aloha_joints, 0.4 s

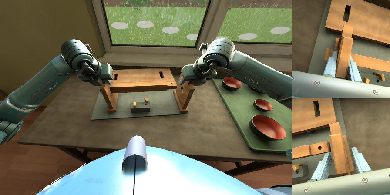R joints 64 54 -57 121 -123 92 57, 487 -224 156, 49 0 -87, 1 -100 0, 48. L joints 59 36 -50 114 -133 100 58, 514 152 156, 50 -4 -86, 1 -100 5, 20. Torso joints 280. Base. Camera 109 -6 478, 68 -5 -73, -7 -100 0
[1.034, 0.623, -0.879, 1.990, -2.324, 1.753, 1.009, 0.18, 1.118, 0.934, -0.993, 2.117, -2.150, 1.613, 0.999, 0.43, 0.280, 0.000, 0.000, 0.000]

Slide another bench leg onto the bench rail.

[1.031, 0.627, -0.869, 1.998, -2.316, 1.748, 1.014, 0.00, 1.112, 0.933, -0.997, 2.112, -2.159, 1.604, 0.997, 0.43, 0.281, 0.000, 0.000, 0.000]
